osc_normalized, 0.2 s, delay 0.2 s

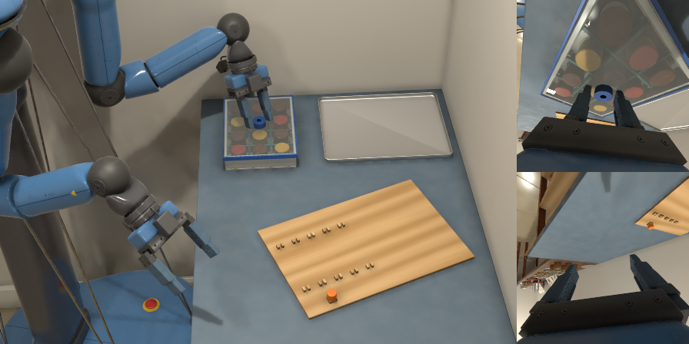R 405 -289 187, 72 -26 -64, 35 94 0, 94. L 381 296 62, 30 -31 -90, 71 70 0, 42. Base. Camera 798 -1248 1358, -20 71 -68, 97 23 -4

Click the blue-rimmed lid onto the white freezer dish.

[0.000, 0.000, 0.000, 0.000, 0.000, 0.000, -1.00, 0.004, -0.005, 0.069, 0.000, 0.000, 0.000, 0.00, 0.000, 0.000, 0.000]
